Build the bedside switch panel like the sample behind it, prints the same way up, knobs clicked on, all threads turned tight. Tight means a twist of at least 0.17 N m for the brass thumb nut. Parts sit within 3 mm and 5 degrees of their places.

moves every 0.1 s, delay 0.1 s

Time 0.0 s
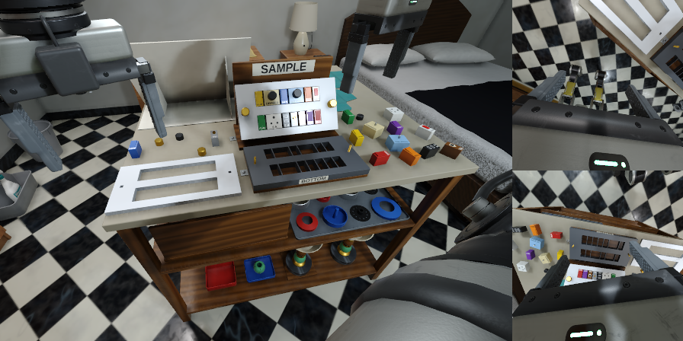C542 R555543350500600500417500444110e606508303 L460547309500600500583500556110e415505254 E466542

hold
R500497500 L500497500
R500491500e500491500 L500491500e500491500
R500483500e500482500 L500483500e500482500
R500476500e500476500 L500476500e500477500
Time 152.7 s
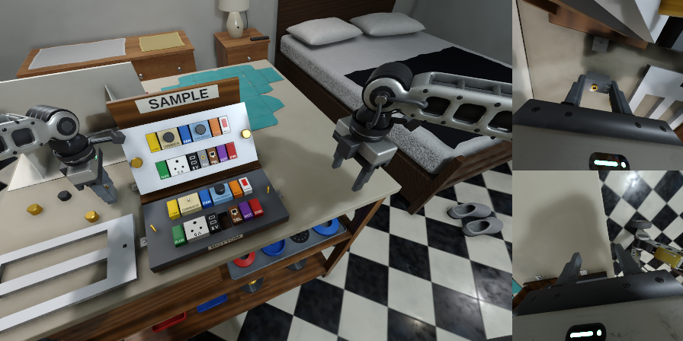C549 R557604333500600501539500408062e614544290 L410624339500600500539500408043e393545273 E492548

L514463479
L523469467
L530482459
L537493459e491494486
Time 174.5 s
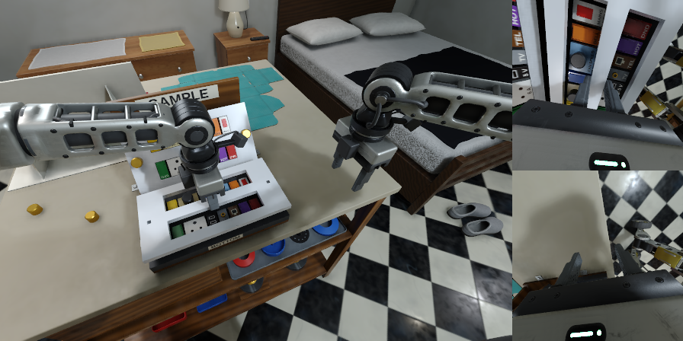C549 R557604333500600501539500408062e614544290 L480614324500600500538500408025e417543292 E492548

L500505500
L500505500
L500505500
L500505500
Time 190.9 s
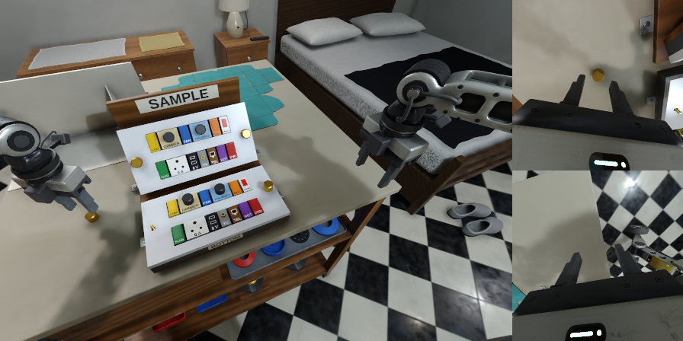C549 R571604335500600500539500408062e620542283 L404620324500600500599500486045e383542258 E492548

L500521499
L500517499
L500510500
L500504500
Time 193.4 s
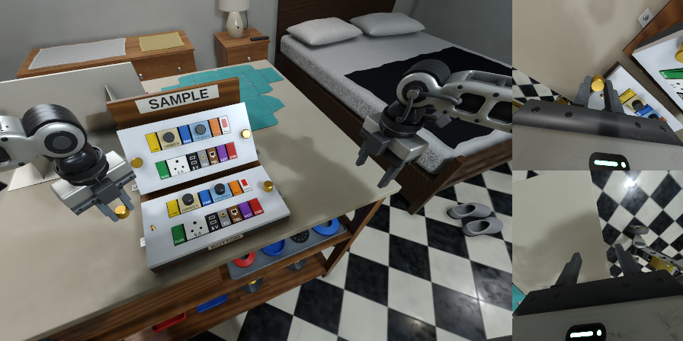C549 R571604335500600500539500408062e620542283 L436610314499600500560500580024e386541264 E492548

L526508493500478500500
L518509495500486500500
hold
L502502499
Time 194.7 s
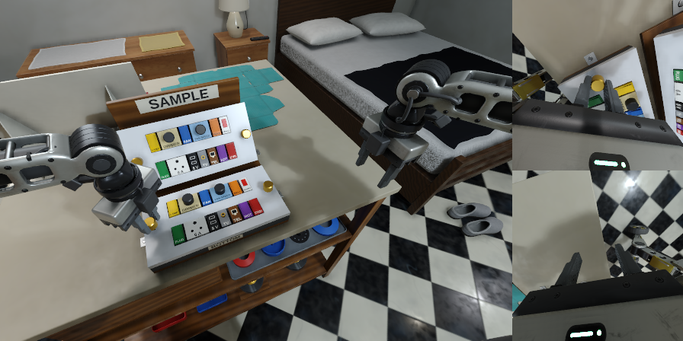C549 R571604335500600500539500408062e620542283 L448616311500600500531500595024e391545270 E492548

L500505500
L500503501
hold
hold
R497500501500493500483
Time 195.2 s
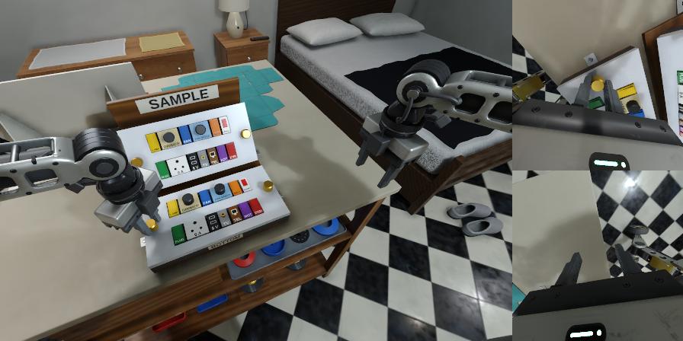C549 R571604335500600500539500408062e620542283 L448617311500600500531500595024e391546270 E492548

R494500501500486500500
R490501501500479500500
R488501500500474500500
R487501500500471500500
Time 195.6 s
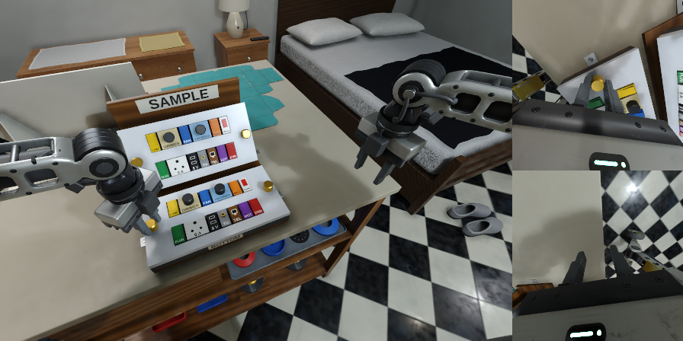C549 R569604336500600500555500416045e619542284 L448617311500600500531500595024e391546270 E492548

R487501501500470500500
R487501501500470500500
R487501501500471500500
R487501501500471500500
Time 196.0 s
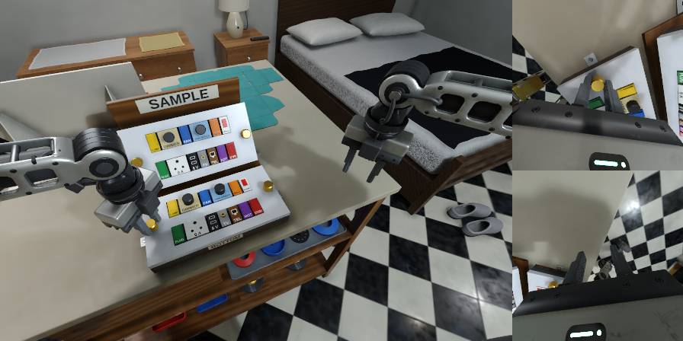C549 R563604336500600500585500447045e617543287 L448617311500600500531500595024e391546270 E492548

R487501501500471500500
R487501501500471500500
R487501500500471500500
R487501500500471500500e493496508
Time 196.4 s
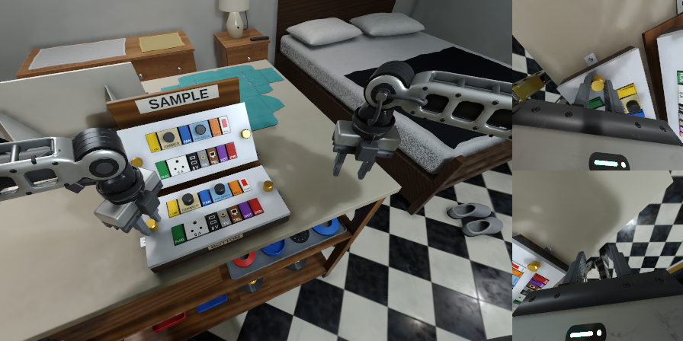C549 R558605336500600500599500488045e614544291 L448617311500600500531500595024e391546270 E492548

R487501501500471500500e493496508
R487501501500471500500
R486501501500470500500
R487501501500470500500
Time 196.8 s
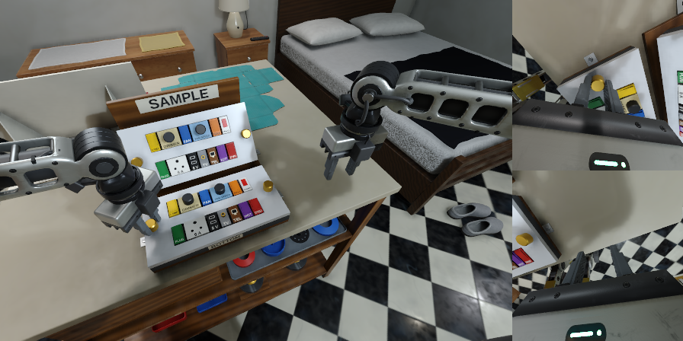C549 R552605336500600500595500530045e610543294 L448617311500600500531500595024e391546270 E492548

R487501501500471500500
R487501500500471500500
R487501500500471500500
R487501501500471500500
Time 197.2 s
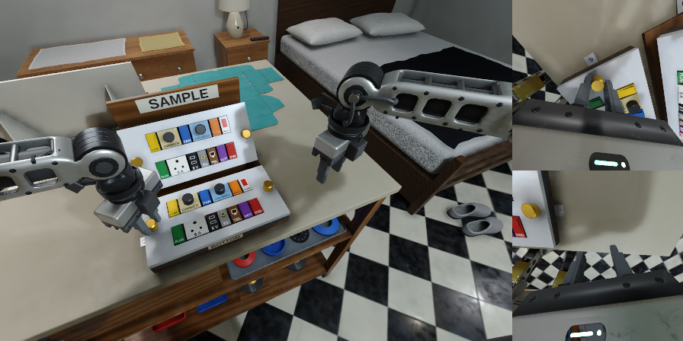C549 R547605336500600500574500568045e607544297 L448617311500600500531500595024e391546270 E492548

R487501501499471500500
R487501501500471500500
R487501501500471500500
R487501501500470500500
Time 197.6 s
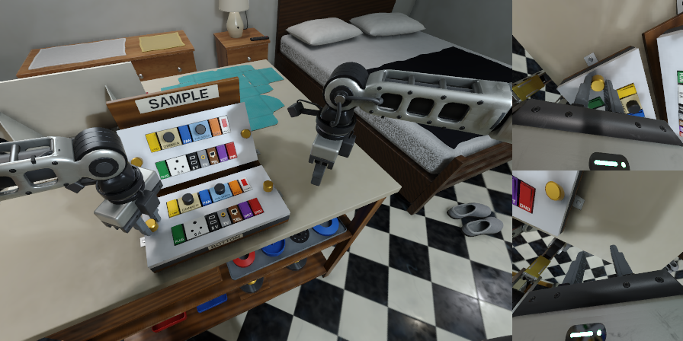C549 R541606336500600500539500592045e603544300 L448617311500600500531500595024e391546270 E492548

R487501501500470500500
R487501501500471500500
R487501501500471500500
R487501501500471500500
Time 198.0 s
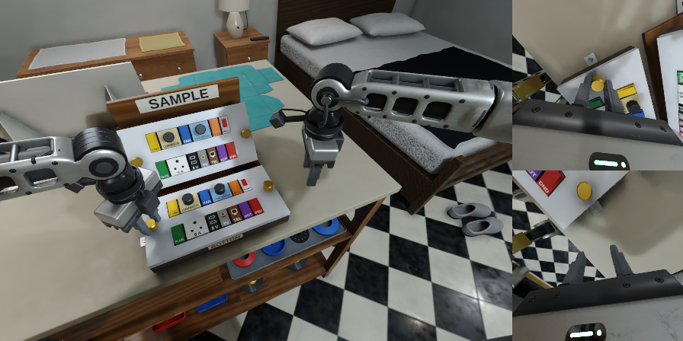C549 R536606337500600500496500600045e599544303 L448617311500600500531500595024e391546270 E492548

R487501501500471500500
R487501501500471500500
R487501500500471500500e490496506
R486501500499470500500
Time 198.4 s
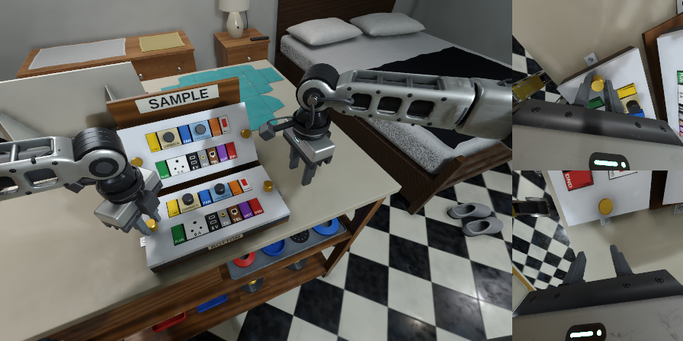C549 R530606337500600500455500589045e595545305 L448617311500600500531500595024e391546270 E492548

R487501501499470500500
R487501501500471500500
R487502501500471500500
R487502501500471500500
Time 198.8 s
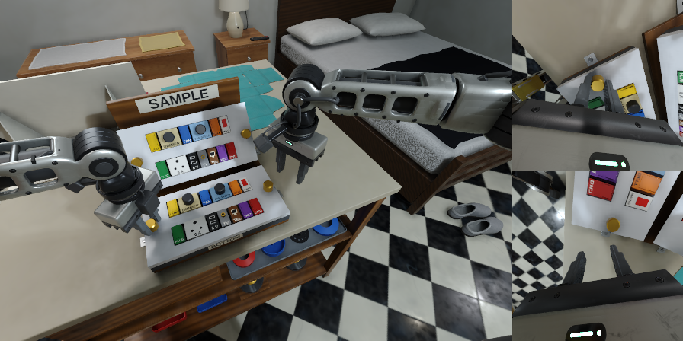C549 R525607337500600500422500562045e590544308 L448617311500600500531500595024e391546270 E492548

R488502501500471500500
R487502500500471500500
R487503501500471500500
R487504501500470500500
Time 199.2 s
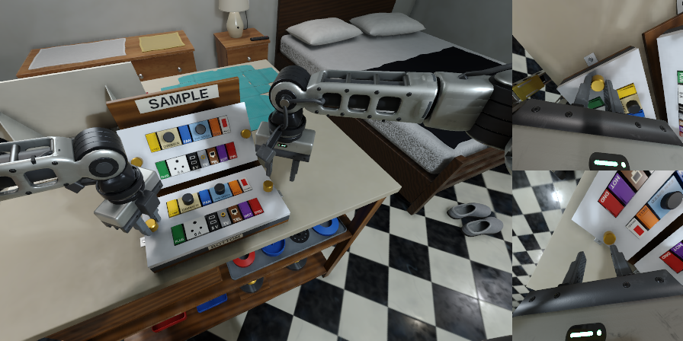C549 R519607337500600500403500524045e585544310 L448617311500600500531500595024e391546270 E492548

R488505501500471500500
R490507501500478500500
R492508500500486501500
R495506500500493500500
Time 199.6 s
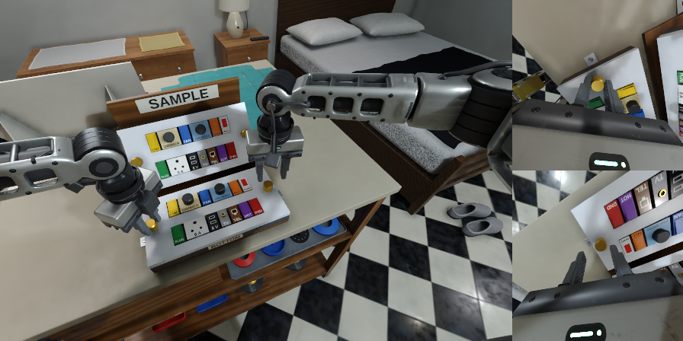C549 R514609338500600500401500484045e580544311 L448617311500600500531500595024e391546270 E492548

R498502500500498500500
hold
hold
R500507499
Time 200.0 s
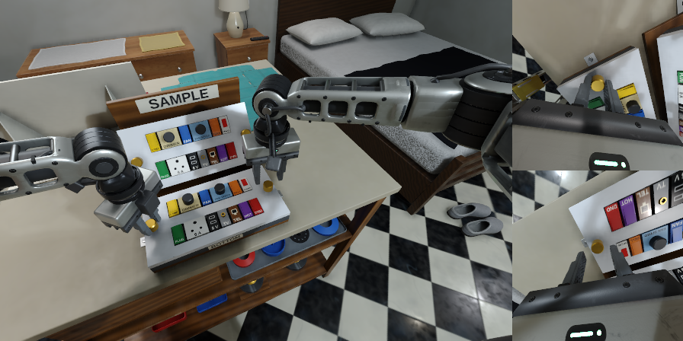C549 R513611338500600500402500478045e579545311 L448617311500600500531500595024e391546270 E492548

R500514499
R500517499
R499514499
R499508500
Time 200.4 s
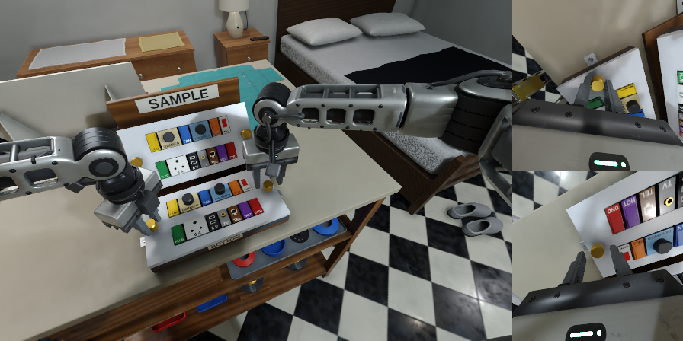C549 R513615337500600500402500479045e579547311 L448617311500600500531500595024e391546270 E492548

hold
hold
hold
R500501500500508500460 L500502501500507500500
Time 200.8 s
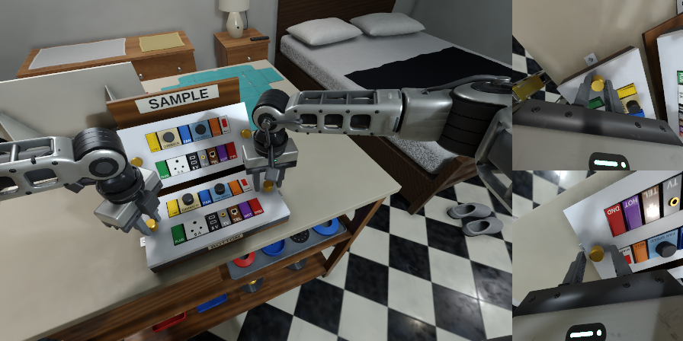C549 R513617337500600500402500479045e578548311 L448617311500600500531500595024e391546270 E492548

R500501500500518500460 L500502501500517500500e501497502
R501501500500533500470 L500502501500533500500
R499501500500546501500 L500502501500545500500
R499501500500553501500 L500502501500552500500e501494503
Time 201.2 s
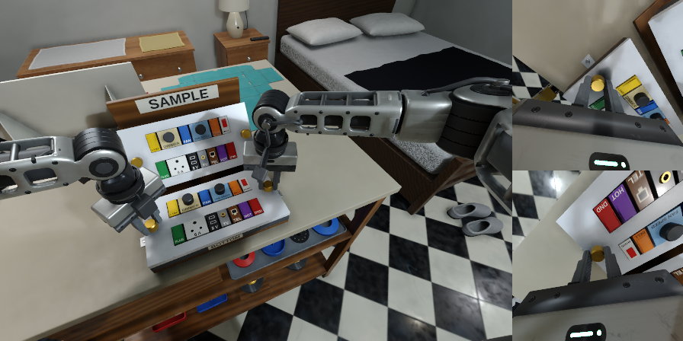C549 R513617337500600500401500513024e578549311 L448617311500600500560500580024e391545271 E492548

R499501500500555501500 L500502501500553500500
R499500500500555501500 L501502501500553500500
R499500500500555501500 L501502501500553499500
R499500500500555501500 L501502501500554499500e502495503
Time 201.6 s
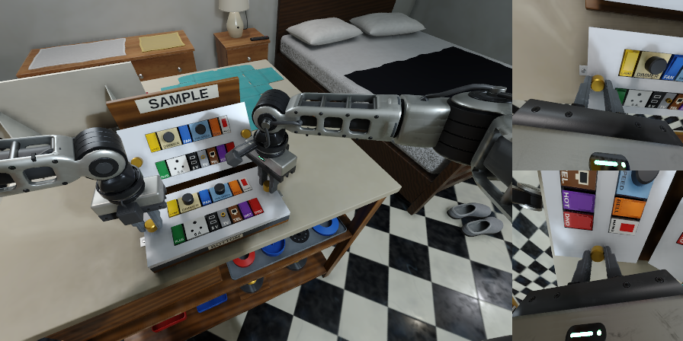C549 R513617337500600500440500580024e579551310 L448617311500600500599500516024e391543271 E492548

R499500500500555501500 L501502501500554500500
R500500500500555500500 L501502501500553499500
R500500500500555500500 L501502501500553499500
R500500500500555500500 L501502501500554499500e501496502
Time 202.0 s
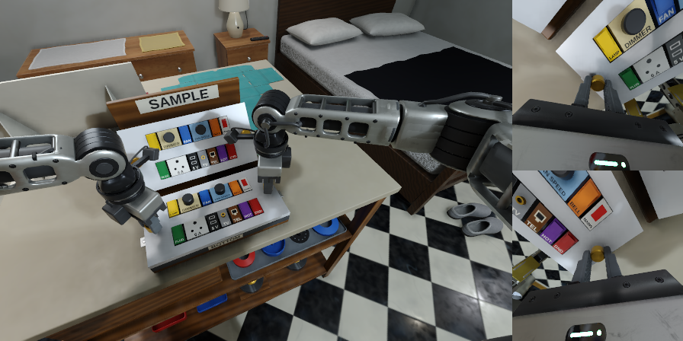C549 R513618337500600500516500599024e579554310 L448618311500600500582500443024e391542272 E492548

R500500499500555500500 L501502501500554499500
R500500499501555500500 L501502501500553499500
R500500499500554500500 L501502501500553499500e501496502
R500500499500554500500e500503499 L501502501500553499500
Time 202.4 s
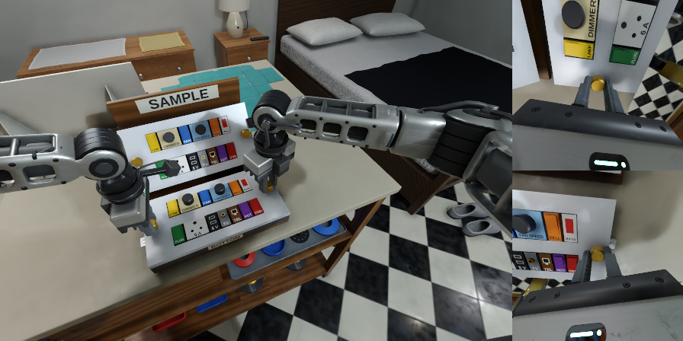C549 R513618337500600500582500557024e579556309 L448618311500600500520500402024e391540272 E492548

R500500499500555500500 L501502501500554499500
R499500499500555500500 L501502501500554499500
R499500499500555500500 L501502501501553499500
R499500499499555500500 L501502500501553499500e502496502
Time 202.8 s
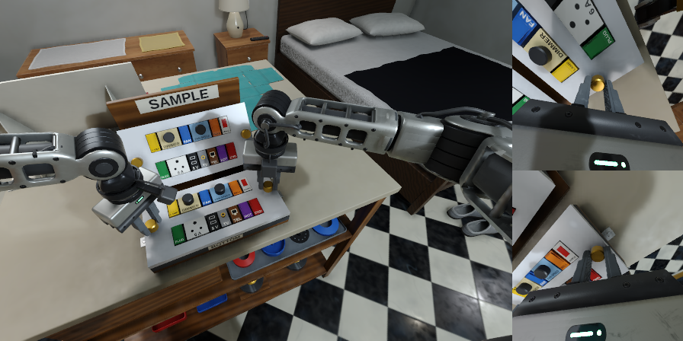C549 R513618337500600500598500481024e579559308 L448618311500600500446500416024e392538273 E492548

R499500499499555500500 L501502500500553500500
R499500499500555500500 L501502500500554499500
R499500499500554500500 L501502500500554499500
R499500499500554501500 L501502500500553499500e501495502
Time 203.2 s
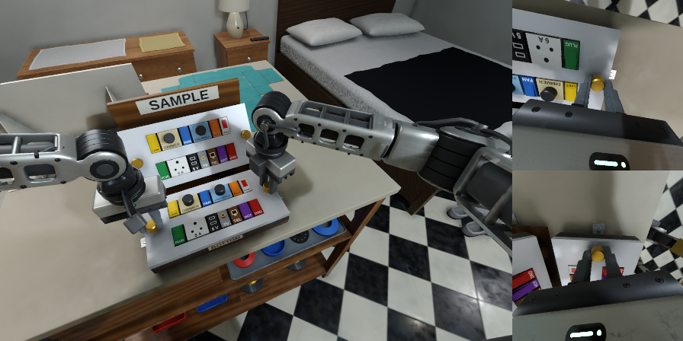C549 R513618337501600500554500416024e578562307 L448618311500600500403500477024e392537274 E492548

R499500499500551501500 L501502500500553499500
R499500499500533500500 L501502500500553499500
L501502500500550499500
R499500499500502500500 L501502500500533499500
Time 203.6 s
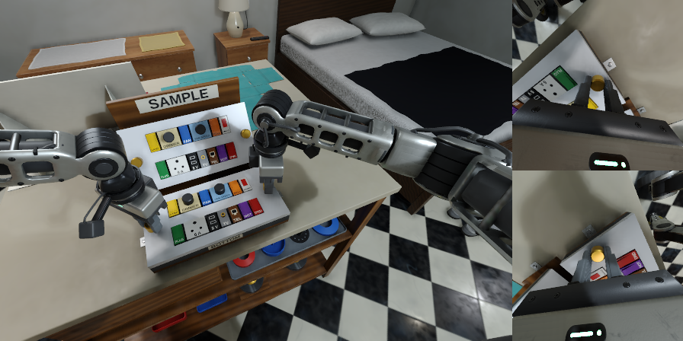C549 R513618337500600500499500400024e577565305 L448618311499600500413500550024e393535274 E492548

hold
hold
hold
L500500500500500500500
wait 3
R499500499500477500510 L500501500500478499510
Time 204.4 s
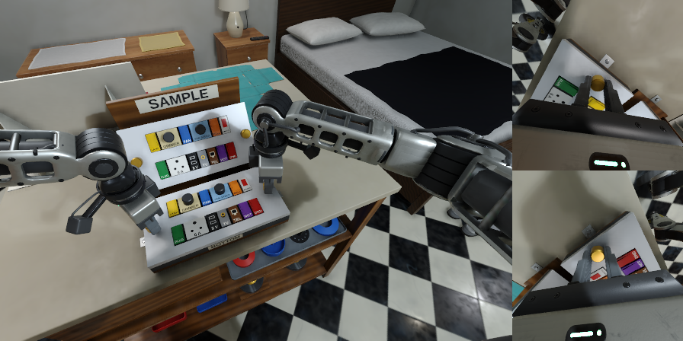C549 R513618337500600500498500400024e577565305 L448618311499600500425500566024e393535274 E492548

R499500499500455500509 L501502500500456499509
R500500500500445500500 L501502500500446500500
R501500501500445500500 L500500501500446500500e500501500
R500500501500446500500 L499500500500446500500
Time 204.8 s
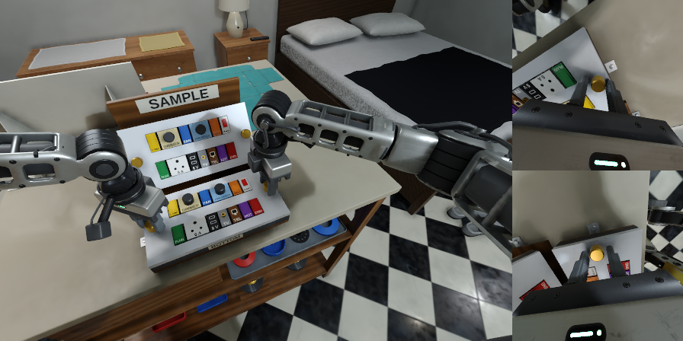C549 R513618337500600500547500412033e578563306 L449618311500600500402500521033e392537274 E492548

R500499500500446500500 L500500500500445500500
R500499500500446500500 L500500500500445500500
R500500500500446500500 L500500500499445500500
R500501500500446500500 L500500500499445500500e501503500
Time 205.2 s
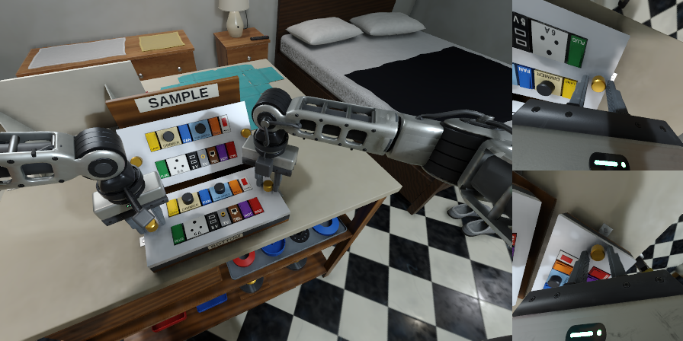C549 R513617337500600500596500472033e579559308 L448617311500600500416500445033e392537273 E492548

R500500500500445500500 L500500499500445500500
R500500500500445500500 L500500500500446501500
R500501500500446500500 L500501500499446500500
R500500501500446500500 L500500501500445500500e500502500
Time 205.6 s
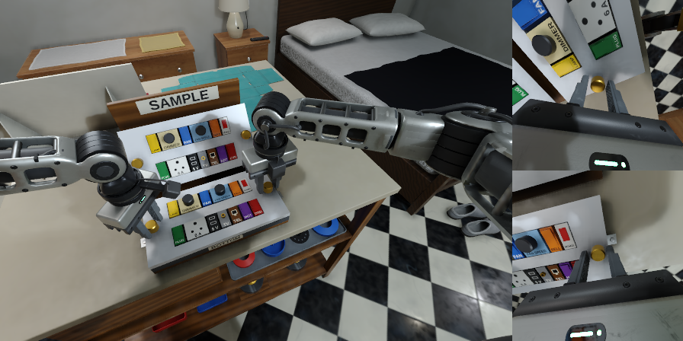C549 R513618337500600500587500549033e579557309 L448619311500600500481500402033e392541273 E492548

R500500500500446500500 L499500499500445500500
R500499500500446500500 L500500500500446500500
R500499500500446500500 L500500500500445500500
R500500500500445500500 L500500500499445500500e501504500
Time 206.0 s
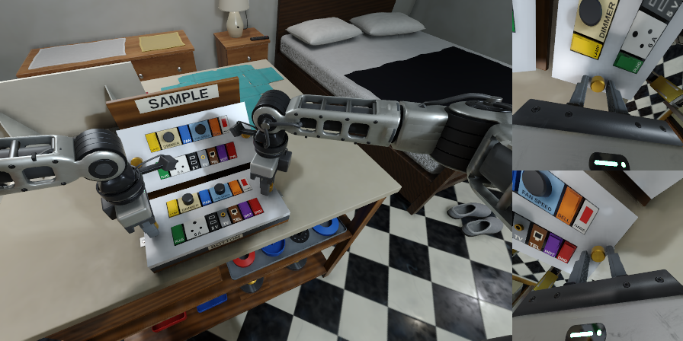C549 R513617337500600500527500596033e579554309 L448618311500600500557500418033e391541272 E492548

R500500500500445500500 L500500500500445500500
R500500500500446500500 L500500500500446500500
R500501500500446500500 L500500499500446500500e500504499
R500500500500446500500 L500500500500445500500
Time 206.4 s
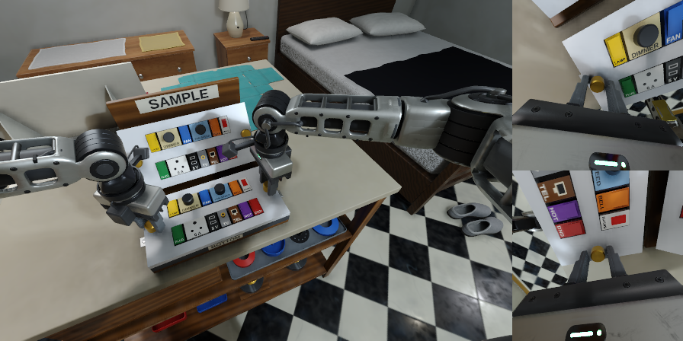C549 R513618337500600500450500587033e579551310 L448618311500600500599500484033e391544271 E492548

R500500500500445500500 L500500500500445500500
R500500500500445500500 L500500500499445500500
R500500500500446500500 L500500500499445500500e501503500
R500500500500446499500 L500501500500446500500
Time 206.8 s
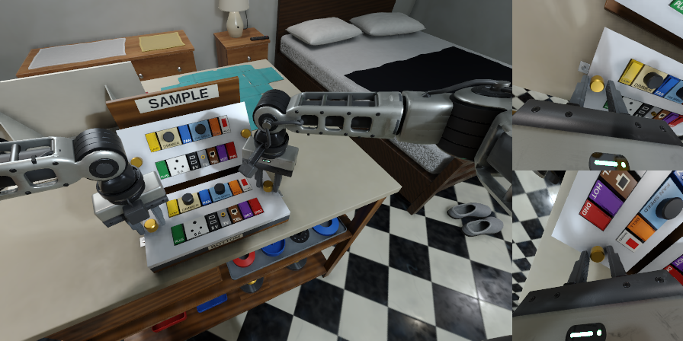C549 R513617337499600500403499525033e579549311 L448618311500600500580500559033e391546270 E492548

R500500500500446499500 L500500500500446500500
R500500500500446500500 L500500500500445500500
R500500500500449500500 L500500500500449501500e500503499
R500500500500467500500 L500500500500467501500
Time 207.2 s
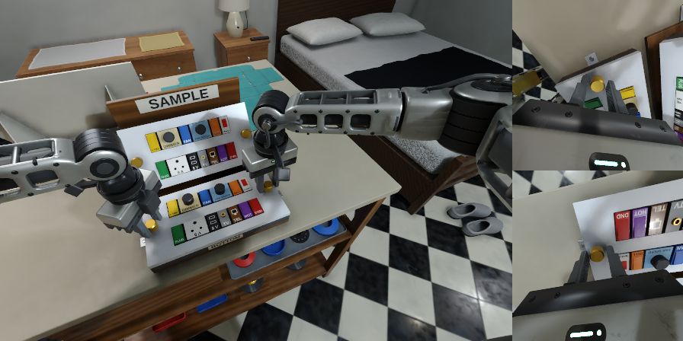C549 R513618337500600500414500449033e578547311 L448618311500600500514500599033e391548270 E492548

hold
hold
R500500500500500500500
hold
hold
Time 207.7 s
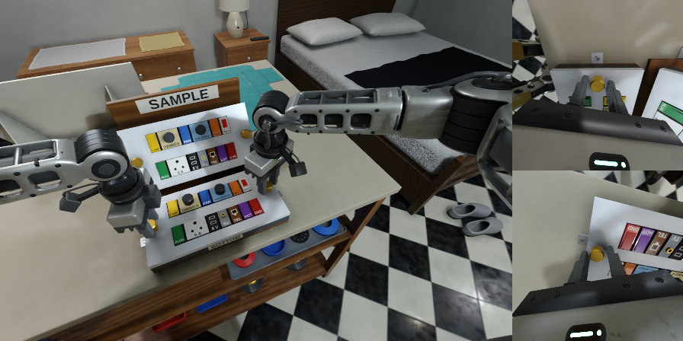C549 R513618337500600500433500426033e578547311 L448618311500600500485500599033e391548270 E492548

R500500500500508500467 L500500500500508499467
R500501500500518500500 L500501500500518499500
R499501499500533500500 L500501500500532500500
R500501499500545500500 L500501501501545500500
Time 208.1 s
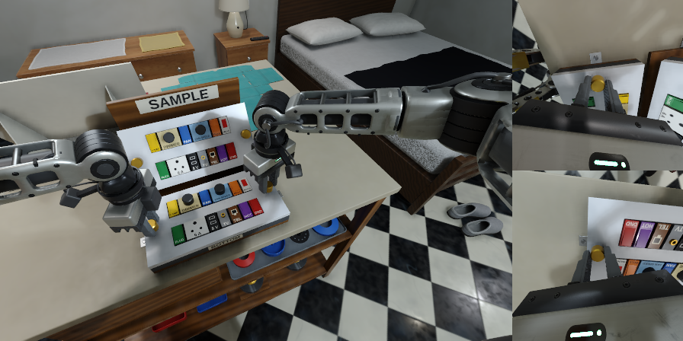C549 R513618337500600500421500439024e578547311 L448618311500600500503500600024e391548270 E492548

R499501499500552501500 L500501501500552500500e500493503
R499501499499553500500 L500501501500553500500
R499501499499553501500 L500501501501553500500
R499501499500553501500 L500501501501554500500
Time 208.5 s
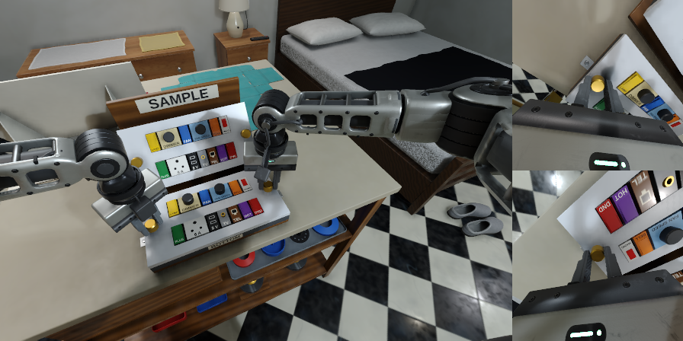C549 R513617337500600500400500509024e578549311 L448618311500600499570501572024e391546271 E492548

R499501499500553500500 L500501501500554499500e500493502
R499501499500554501500 L500501501500553499500
R499501499500554501500 L500501501501553500500
R499501499500553500500 L501501501501554499500
